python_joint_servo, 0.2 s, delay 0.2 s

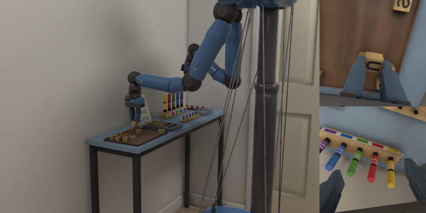R joints 26 -9 137 0 -110 -35, 372 -357 224, 29 -14 -95, -13 97 -19, 94. L joints -12 20 77 0 -96 -96, 551 112 79, 1 0 -100, 95 -32 1, 25. Torso joints 765. Base. Camera -67 2035 531, 24 -95 -18, -97 -24 0
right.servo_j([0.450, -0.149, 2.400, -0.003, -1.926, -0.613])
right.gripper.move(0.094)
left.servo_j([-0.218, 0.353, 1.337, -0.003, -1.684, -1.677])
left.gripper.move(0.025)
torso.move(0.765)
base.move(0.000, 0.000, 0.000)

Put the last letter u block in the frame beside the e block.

left.servo_j([-0.460, 0.249, 1.497, -0.002, -1.745, -1.413])
left.gripper.move(0.000)
